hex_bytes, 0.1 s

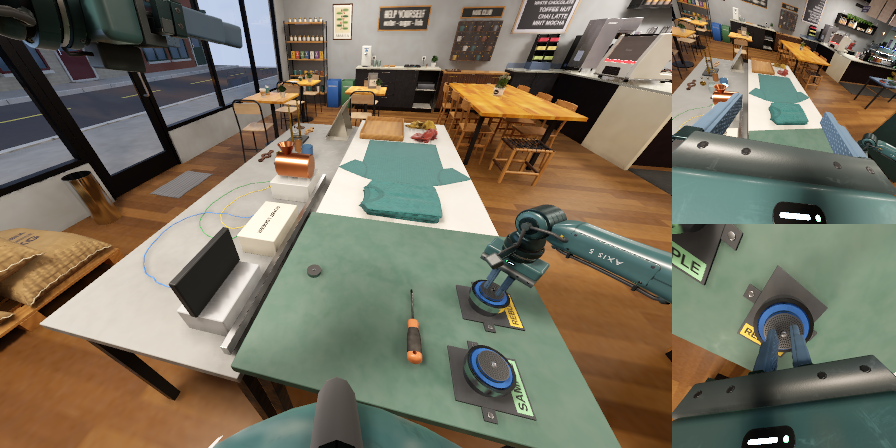R 402 489 363, -1 100 0, -60 0 80, 18. L -175 -4 375, 47 17 87, 88 -1 -47, 110. Base. Camera 571, 0 62 79, 100 0 0

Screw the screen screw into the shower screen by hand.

7FE7FC7FB8007FE598D6A800800800800800800000800800800
